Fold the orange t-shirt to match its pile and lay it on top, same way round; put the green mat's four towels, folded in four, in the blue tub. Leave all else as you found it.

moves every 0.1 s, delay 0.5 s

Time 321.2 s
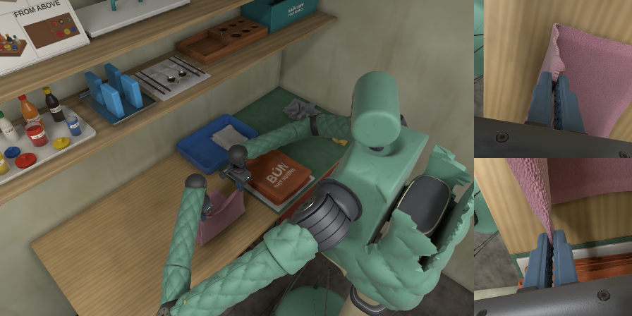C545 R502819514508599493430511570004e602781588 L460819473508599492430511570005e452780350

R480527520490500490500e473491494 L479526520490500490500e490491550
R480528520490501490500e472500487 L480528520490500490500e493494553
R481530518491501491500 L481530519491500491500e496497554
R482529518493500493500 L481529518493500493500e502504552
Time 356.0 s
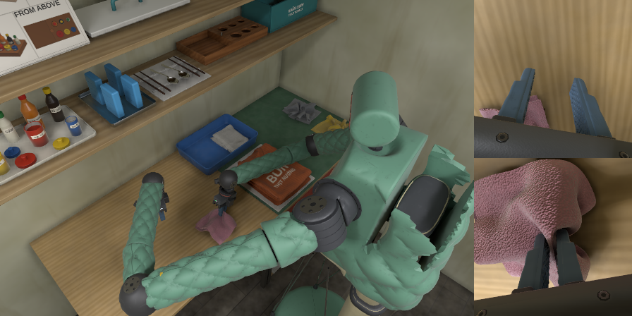C545 R483850502482597482568525568010e604801572 L415819477500600500461500592039e433742353

R515500515497500503500
R512500512497500503500
R510499509
R507499506499500501500
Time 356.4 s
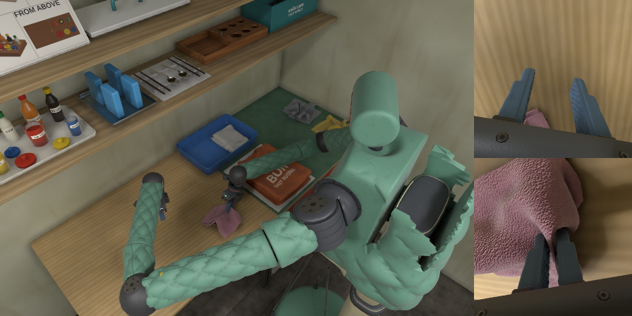C545 R491853510477595477567532567010e617799578 L415819477500600500461500592039e433742353

R505499504499500501500
hold
hold
hold
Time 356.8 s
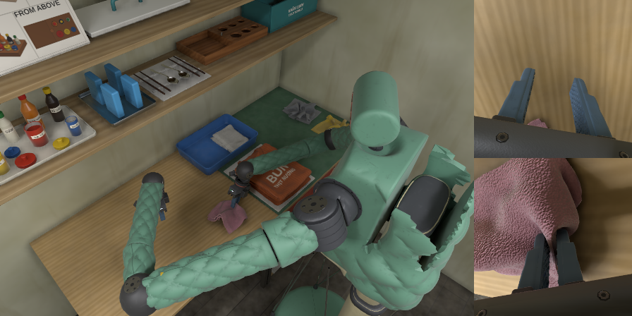C545 R496853515474593474566537566010e626798580 L415819477500600500461500592039e433742353

L502498501500501500500
R502499500500500500510 L504498502500502500500
R502499501500500500504 L506498504500505499500
R502499501500500500520 L509499506500508499500
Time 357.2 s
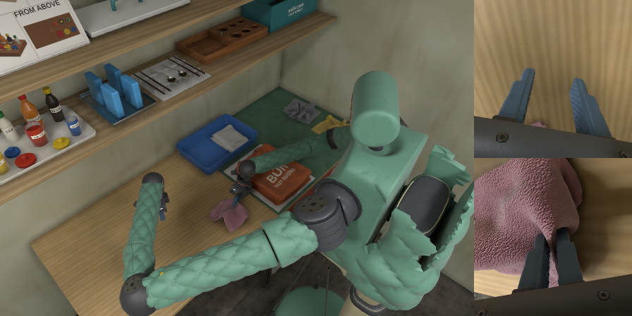C545 R497853516473593473565538566010e628798581 L415819477500600500461500592039e433742353

R502498501 L512500508499511499500
R503497501500500500524 L515501511499514499500
R503494502501500499500 L517501513500516498500
R504490503502500498503 L519502513500517498500
R505483502504500497500e489491506 L520503514500517498500
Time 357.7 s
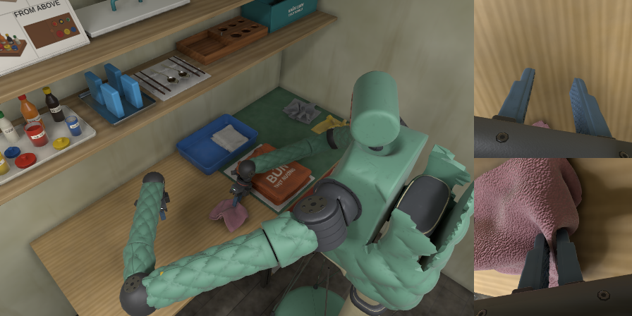C545 R497853517474593473566537566016e628798581 L416819478501600500466500594039e433742354

R506478501505500496500e486489508 L522504515500517498505
R505476498506500496500 L522505515500517498500
R504480493507500495500 L523506515499518498500
R500481483508500495500 L523505515499517498500
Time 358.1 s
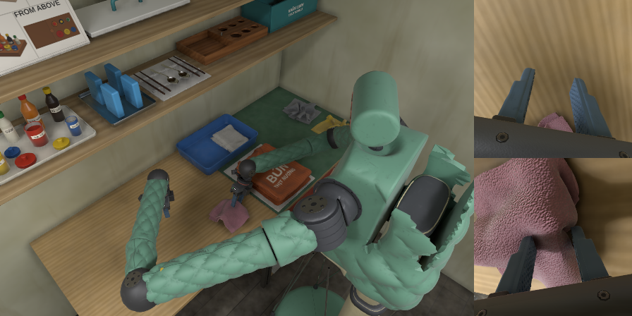C545 R498852517474593474566537566038e628797581 L421820482503600499484501599039e432744358

R495483472510500495500 L525506516500518498500
R492485463511501495500 L525508516500517498500e499508526
R490487457511501495500 L527510517500518498500e499507529
R491492461509500495500 L527511517500517498500
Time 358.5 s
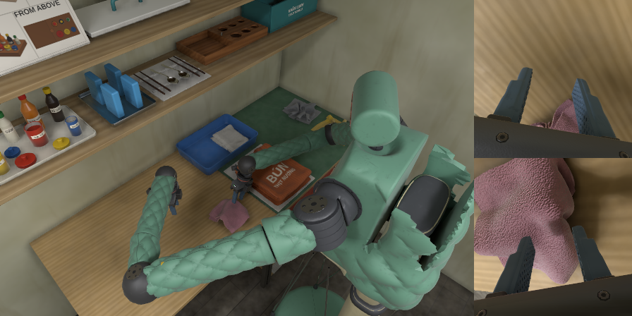C545 R500843517480596482568527568041e622793584 L431823489506600497513502599044e431747366

R493497465507500496500 L528512518500517498500
R495502470505500498500 L528513517499516498500
R496505475503500500500e478505484 L526511516500514498500
R497508479 L523510513500512499500
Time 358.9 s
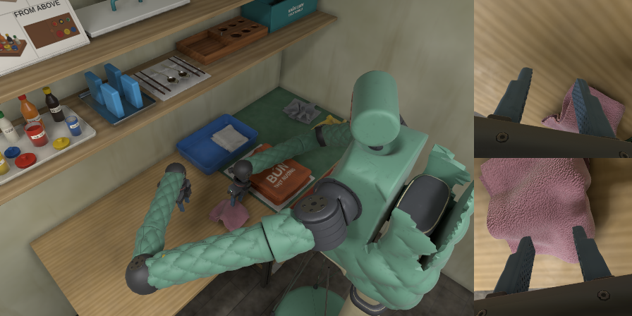C545 R497837504488599496570511570041e603795578 L441827495508600494538502592044e431749375

R497507484501500500503 L517508510500509499500
R499506489501500500500 L512505507500506499500
R500503493 L508503504500504500500
hold
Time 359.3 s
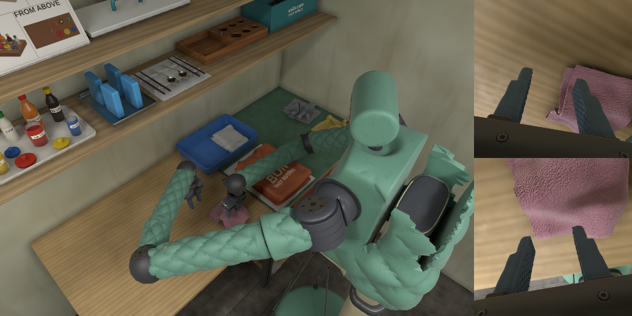C545 R493837490493600506570501571041e590798569 L452833503509599491560501580044e432753386

R501499500
L501498500500500500500
hold
hold
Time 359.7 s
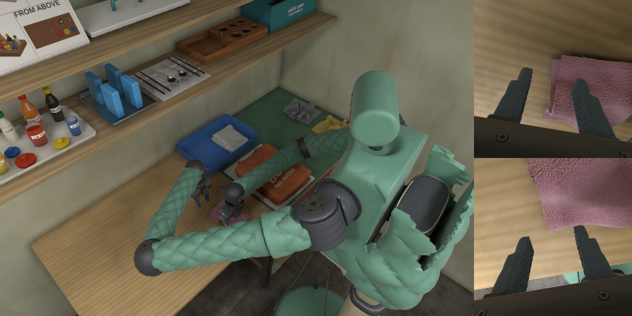C545 R492840484493599507570500571044e587799566 L458836506510599490569500572044e433755390

hold
R501501500501500499500 L504502499501500499500
R500505500 L507506498502499499500
R499510499502500497500 L509513496503499498500
R499513499504501496500 L511518495504499497500
R499515499505501495500 L512521493505498496500
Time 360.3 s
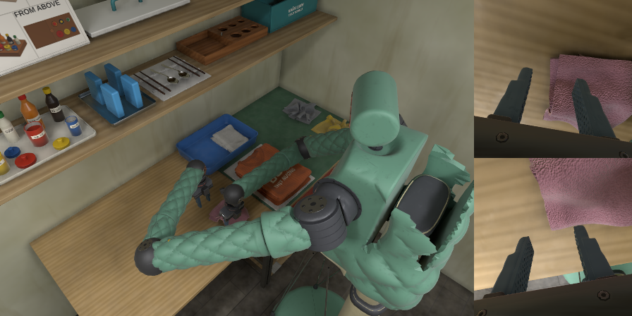C545 R491841483492599507570500571044e586800565 L459837507510599490570500571044e433756390

R499516499504500495495 L512521494505498496500
R500516500503500496500 L510521496504498497500
R501515501502500497500e494500495 L508519498503499498500
R502514501e496500497 L506518498
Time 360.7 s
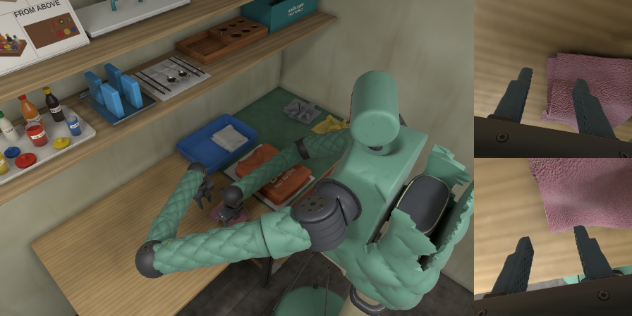C545 R491844483496599510571496571044e584800563 L462841505512599493570496572044e434759387

R502513500 L505516499
R502509500 L504511499
R501505500 L503506499
R501502500 L501502500
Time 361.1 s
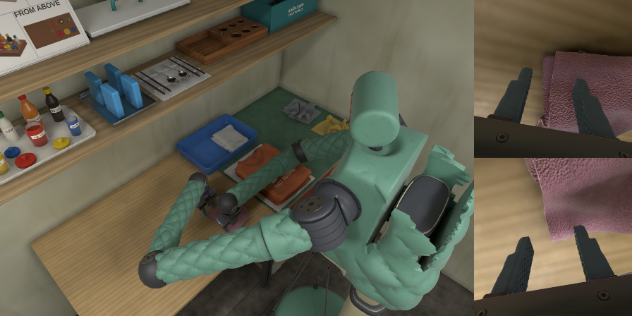C545 R490851483502599515571488570043e582801560 L465850503517598500567488573044e436763383

R501500499
L501498500
hold
hold
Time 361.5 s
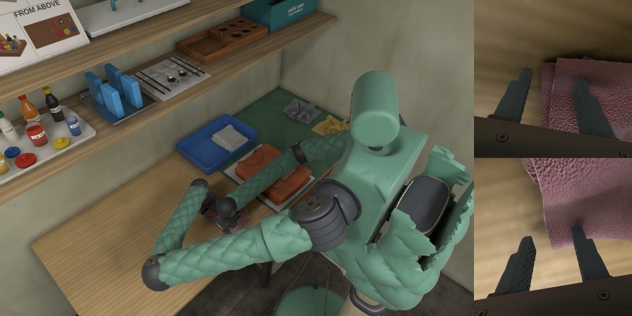C545 R490857483504599516570486570039e582802559 L467857502518598501567487573044e438767383

L501499500
R502500500 L502500500
R501501501 L502501500
R501501501 L502501500
R501501500 L501501500
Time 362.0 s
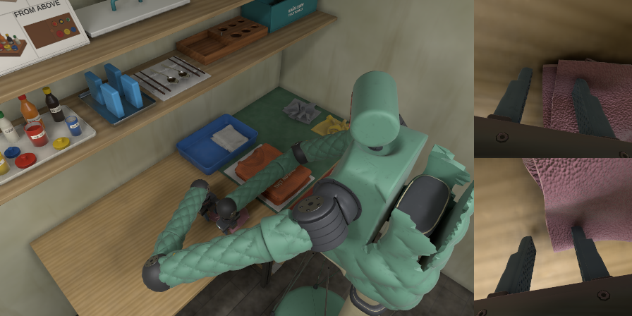C545 R490857483504599516570486570039e582802559 L467858502518598501567487573044e438767383

R502501500 L501501500
R502501500 L502500500
L502500500
R501501500 L502501500
hold
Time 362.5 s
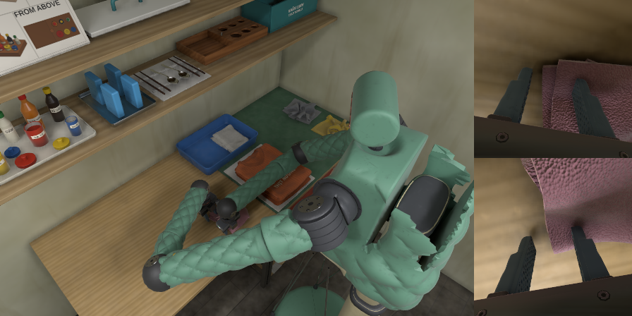C545 R490858483504599516570486570039e582803559 L467859502518598501567487573044e438768383

R501500501
hold
hold
hold
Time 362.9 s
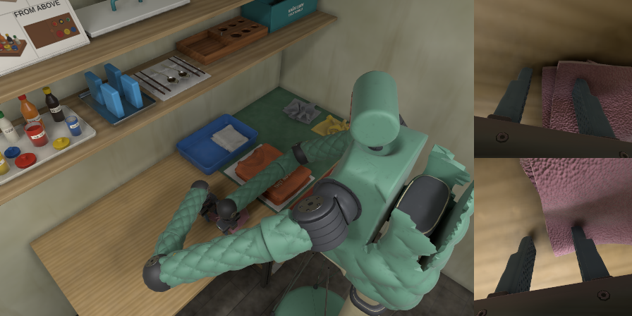C545 R490859483504599516570486570039e582803559 L467859502518598501567487573044e439768383

L502500500
R501500500
R501501500 L501500500
R502501500 L501500500
R502501500
R501501501 L502500500
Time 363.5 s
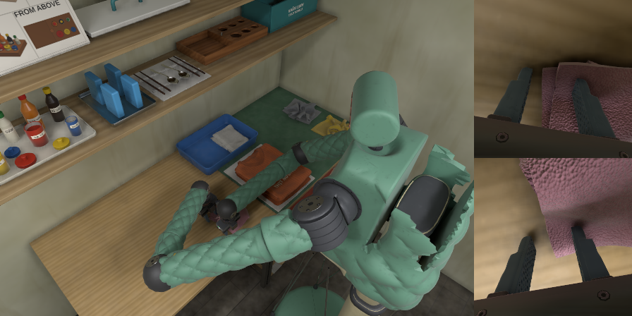C545 R490860484504599516570486570039e582803559 L467860502518598501567487573044e439768383

L502501500
hold
R502501500500500500496 L501500500500500500495
hold
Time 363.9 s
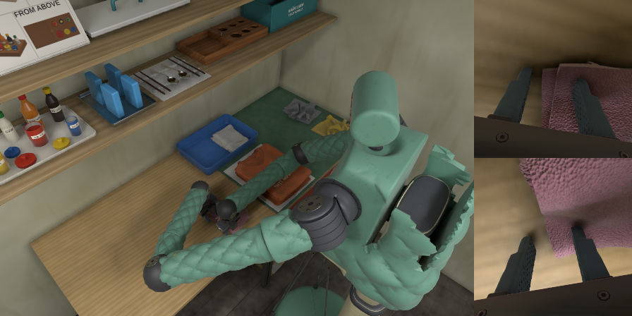C545 R490860484504599516570486570039e583803558 L468860503519598501567487573044e439768383

L502501500
hold
R502501501500500500495 L502500500500500501494
L502500501
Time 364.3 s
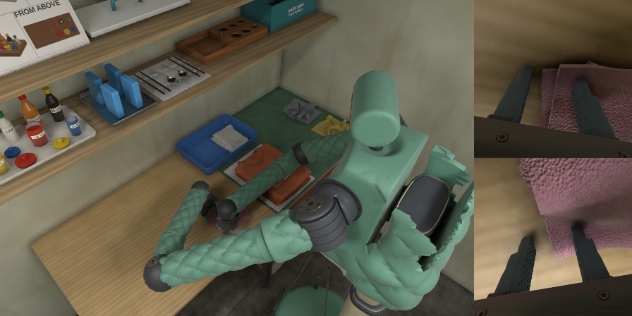C545 R490861484504599516570486570039e583803558 L468860503518598501567487573044e439769383

R503500502500500500495 L503501501499500500494
R503500503 L504501502
R503501503500500501495 L503501502500500500495
R503501502 L503500502
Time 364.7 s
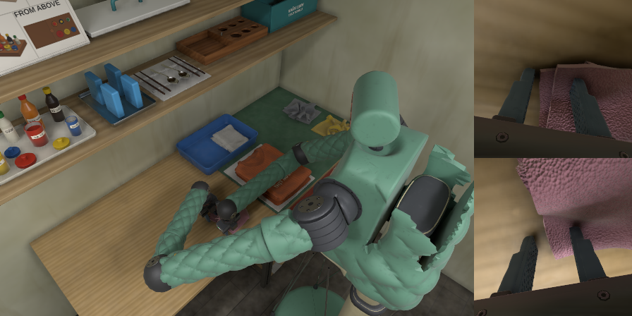C545 R490861484504599516570486570031e583803558 L468860503519598502567486573033e439769383

R504500502500500500495 L504501501499500501494
R504501503 L504501502
R503501503500500500494 L504500502500500500494
R503500503 L504500502
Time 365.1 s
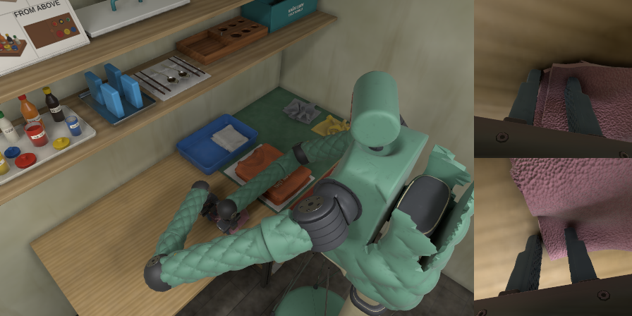C545 R491861484504599516570486570021e583803559 L468860503519598501567486573023e439769384

R504501503500501500495 L504501502500500500496
L504501502
R504502503500500500495 L504501503
R504501503500500500495 L504500503
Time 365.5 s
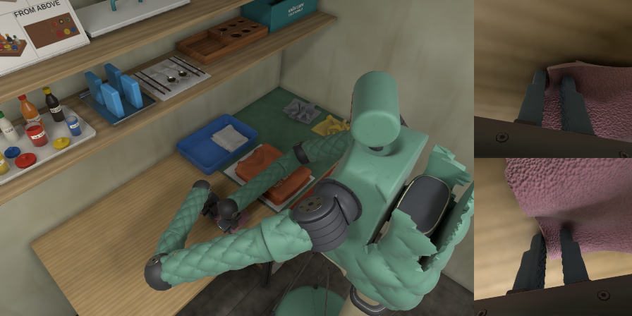C545 R492861485504599516570486570013e584803560 L469860504518598501567486573012e439769385

R504502503500500500500 L504500502
R503502503 L504501502
R503501502
hold
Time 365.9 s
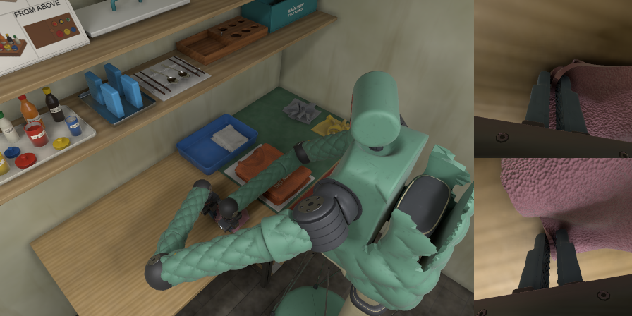C545 R492860486504599516571486569009e585803560 L470860505519598502567486573008e439769385

L502500500
hold
hold
R503498501 L502497501
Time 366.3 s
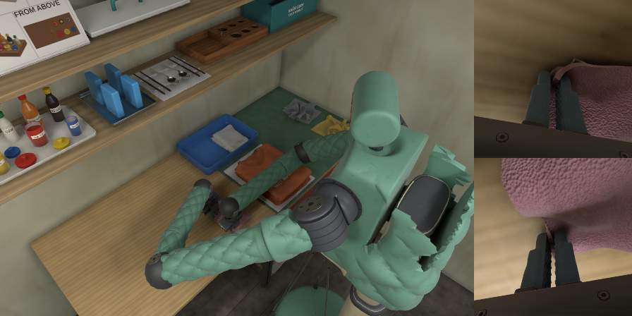C545 R493860486504599516570486570006e585803561 L470860506519598502567486573008e439770386

R504493501 L502492502
R505487502 L501485504500499501500
R505481502500499500500 L500480505
R505477501 L500477505500499501500
R506476501499499499500 L500476505500499501495
R506477502499498499500 L500476505501499501500
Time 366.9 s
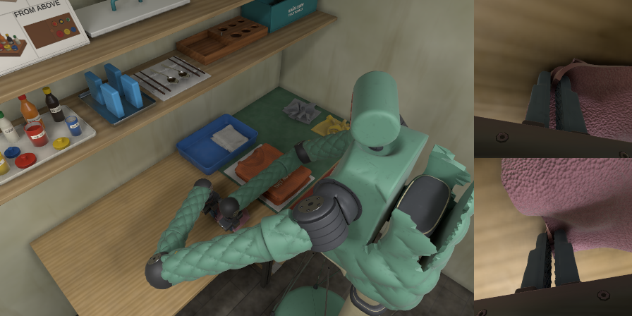C545 R493859486504599516570486570005e586803561 L471859506519598502567486573007e439770386

R505478502500498499500e495490508 L500477505501499501500
R504482502500499499500e492487509 L500482504501499501500
R503488502500499499500e492487509 L501488503500499501500
R503494502e495492506 L502494501
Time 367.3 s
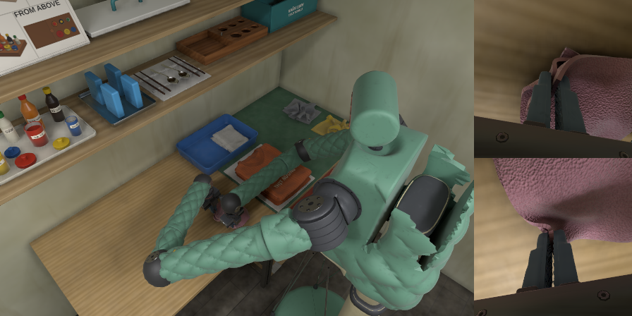C545 R495851487504599516570486570004e586801563 L470851508517598502566487574006e437766387

R502497501e497497502 L502497500
Re498499500
hold
L501499500
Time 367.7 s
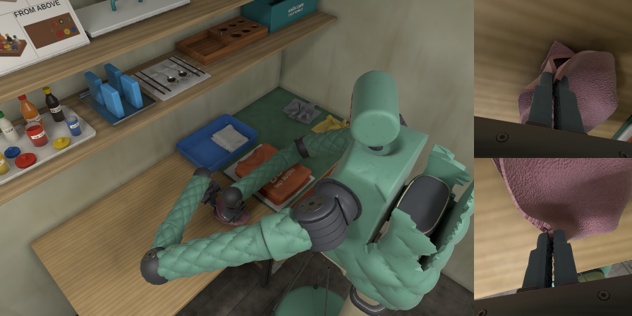C545 R496844487504599515568486572004e585798566 L470843510516599504565487575004e436764387

hold
R501497499e495494503 L501497501501499500500
R501494498499499500500e492489506 L500494501
R502490499e491486509 L500491501501499500500
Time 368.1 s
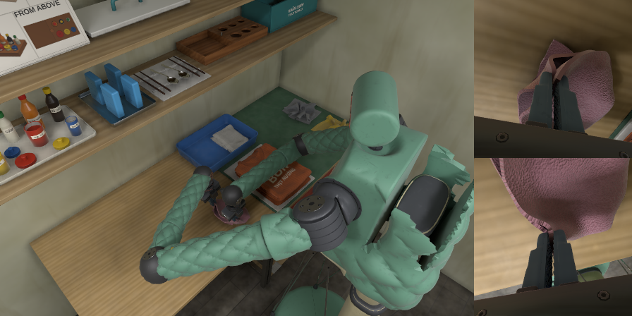C545 R497842488505599515568486572004e584796567 L470842510516599503565487575004e436763387

R503489502499498499500e491484511 L501489501501498500500
R504486503500497499500e488477514 L501486502501497501500
R505482505500495499500e486471516 L500483502502496501500
R507478507501493498500e488471516 L499478502502493501500
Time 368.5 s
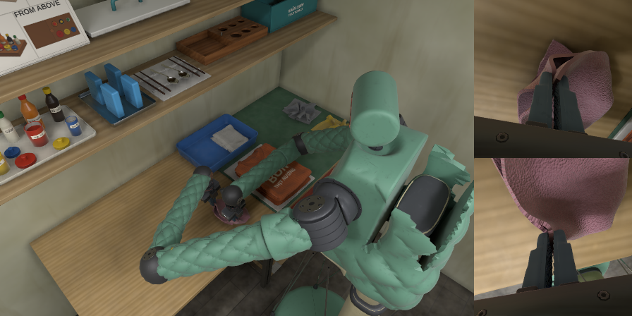C545 R497842488505599515567486573004e583795568 L470842510516599504564486575004e436763387

R508476508501491497500e488467517 L498475502503490501500
R509473511501488496500e486459520 L498472502503488501500
R508471514502485496500e485451523 L497471500504486500500
R509470516503484496500e486449522 L496470500505484500500
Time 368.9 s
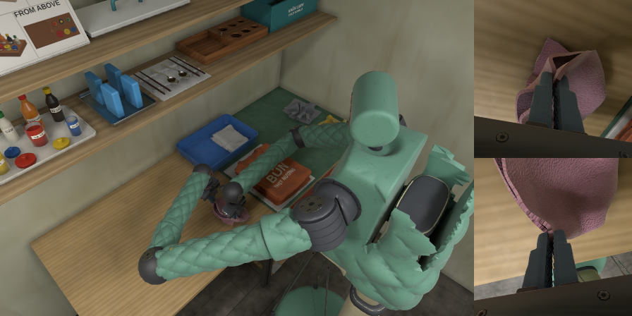C545 R498836489505599515564485576004e578784575 L469836511515599507561485578004e435761385

R509470517503484497490e492456518 L497470500505483500500
R508471517503484497500e495460516 L498471500505484500500
R507470518503484497500e493450517 L498471500505484500500
R505471520504484498500e495451515 L498472500505484500500
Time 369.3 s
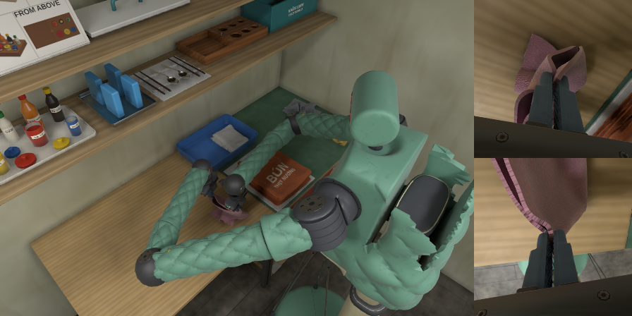C545 R500827493507598517552482584004e574773581 L468827512512598513550483585004e434759383

R504471521505484498500e500461513 L499472500506484500500
R504472523506483498500e504469511 L499471501506483500500
R503473524507483499500e506470511 L499472501506483500500
R501473525507483500500e508467512 L499473501507483500500
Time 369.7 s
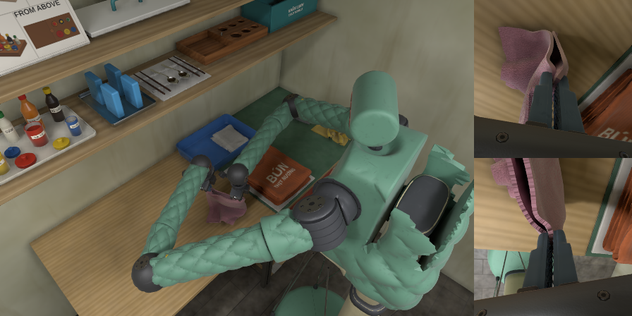C545 R503815500506597523529476593004e571753590 L466814511508597523528476593004e433756377

R500474525507483501500 L500476500507483501500
R499476525507483501500 L500476500507482501500
R498478524507483501500 L501477501506483501500
R496480524507484501500 L501480502506484502500
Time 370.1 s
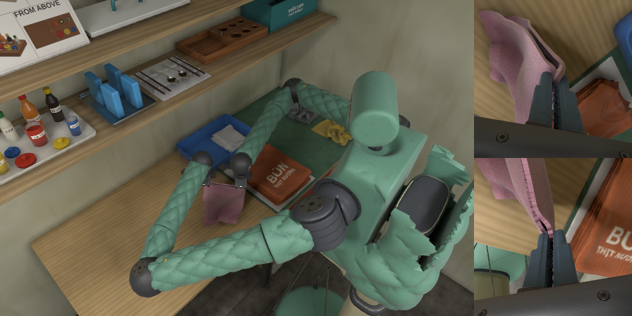C545 R505803509502595532505468595003e571735596 L465803512502595532505468594004e433754372

R496481523506484502500 L501482502506484503500
R495483522506485502500 L501484502506484503500
R494484522506485503500 L501484502505484503500
R493486521505486503500e519481509 L502486502505486503500
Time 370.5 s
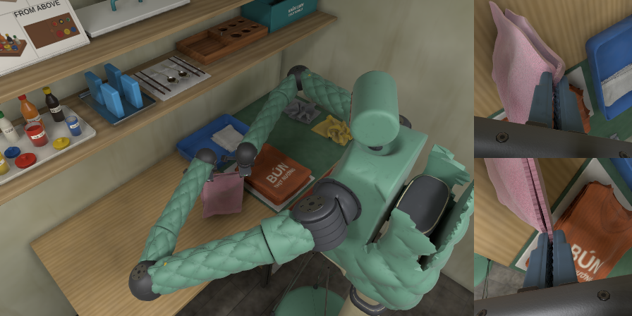C545 R504793520492591540482459589003e575721601 L464793512492591541481458589004e433754369

R493488519504487503500 L502487503504487503500
R494490516504489502500 L501490503503488502500
R495492514504491502500e516504507 L501492503503490502500
R496494511503493502500 L502494502503493502500
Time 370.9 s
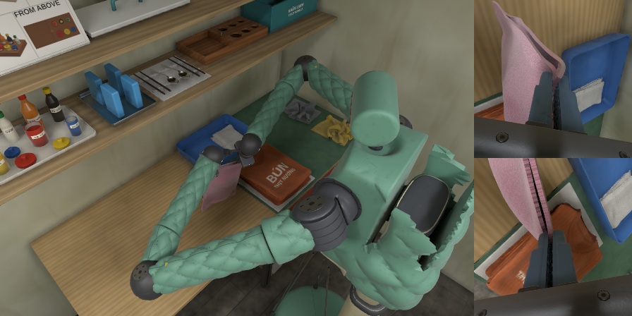C545 R501785531477586545461449577003e584709606 L464785513476586546461449576004e434756371

R497496508502495501500 L502495501502495502500
R498496505501496501500 L501495500501496502500
R500498503 L501497500500497501500
hold
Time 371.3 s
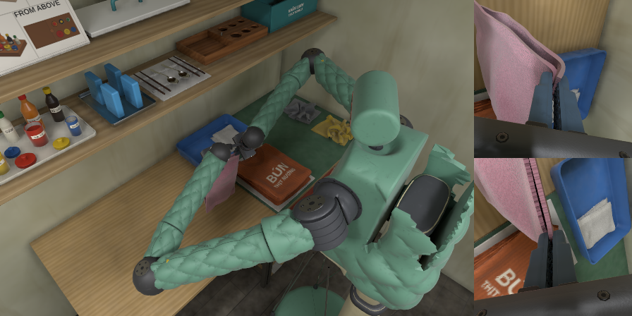C545 R498780538467583545451444566003e592705609 L464781514466582545450443566004e434758376

R501499500
hold
hold
hold
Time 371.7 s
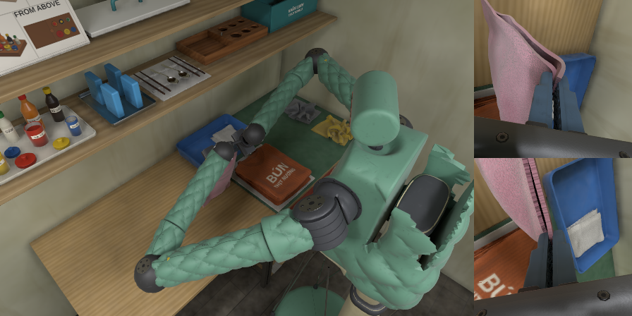C545 R496779541463581545448442562003e595705610 L465779515462581545448441562004e434759378

hold
hold
hold
hold
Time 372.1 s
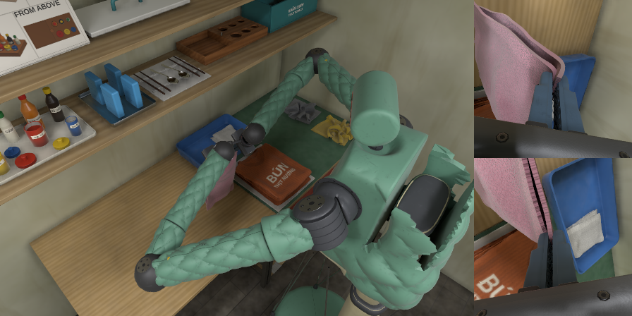C545 R496779541463581545448442562003e595705610 L464779515462581545448441562004e434759378

hold
hold
hold
hold
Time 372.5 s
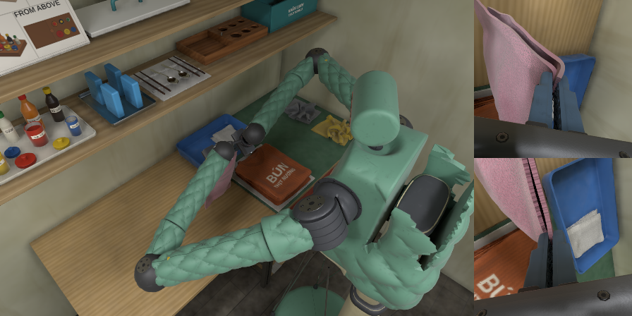C545 R496779541463581544448442562003e595705610 L464779515462581545448441562004e434759378

hold
hold
hold
hold
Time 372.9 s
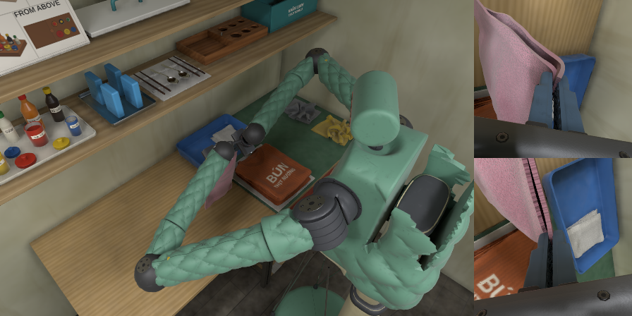C545 R496779541463581544448442562003e595705610 L464779515462581545448441562004e434759378

hold
hold
hold
hold
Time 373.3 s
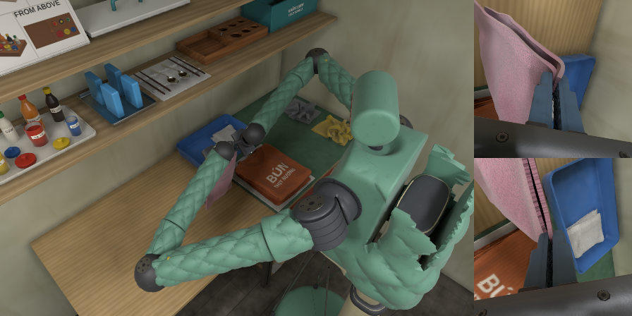C545 R496779541463581544448442562003e595705610 L464779515462581545448441562004e434759378

hold
hold
hold
hold
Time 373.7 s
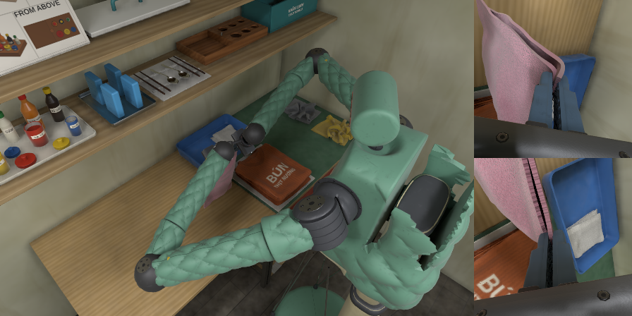C545 R496779541463581544448442562003e595705610 L464779515462581545448441562004e434759378

hold
hold
hold
hold
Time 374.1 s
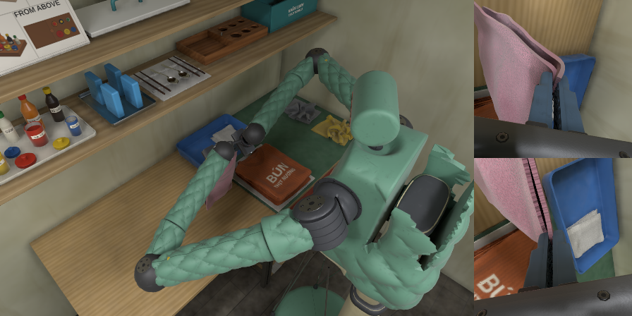C545 R496779541463581544448442562003e595705610 L464779515462581545448441562004e434759378

hold
hold
hold
hold
